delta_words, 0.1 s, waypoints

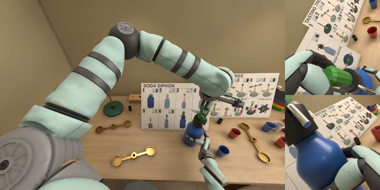R 256 557 314, -47 23 85, 88 1 48, 76, tips 14 -4 104, 19 85 104, 5 85 106. L 255 384 315, -8 98 -18, -49 -19 -85, 45, tips 13 -10 104, 18 -68 105, 3 -68 105. Base. Head 34 38. Camera 646, -2 66 75, 100 4 0

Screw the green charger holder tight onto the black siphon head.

R right 1 down 2 tipaway 0 close 15t500550492i499474501m500474497 L right 1 down 1 away 1 tipaway 0 close 10t500495500i500505500m500505500 B500500500 E499500
